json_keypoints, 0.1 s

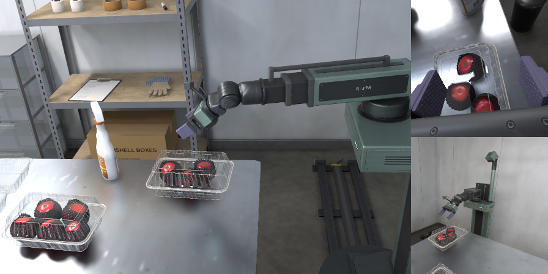R 675 82 207, 78 -10 -62, -13 -99 0, 94. Base. Camera 400 1370 913, 15 -86 -50, -99 -12 -7
{"arm": {"points": [581.5, 94.3, 282.1, 682.0, 138.8, 207.5, 667.0, 25.8, 207.0]}, "base": [0.0, 0.0, 0.000]}

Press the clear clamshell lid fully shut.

{"arm": {"points": [583.0, 94.1, 308.0, 682.1, 138.8, 231.6, 667.1, 25.7, 231.2]}}
